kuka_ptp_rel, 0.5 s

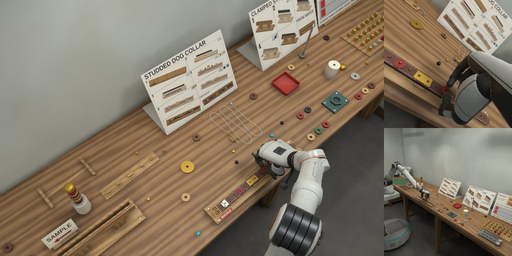R joints 72 35 96 40 55 -123, 382 -532 39, 5 -2 -100, 100 -4 5, 8, tips 24 45 155, 25 84 157, 9 64 89, -14 61 79, -31 59 72. Torso joints 513. Base. Camera 113 120 1361, 39 -36 -85, -68 -73 0

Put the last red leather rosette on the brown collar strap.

PTP_REL {A1 -0.18, A2 1.13, A3 -0.29, A4 0.89, A5 -0.71, A6 -0.61}
GRIP(0.0)
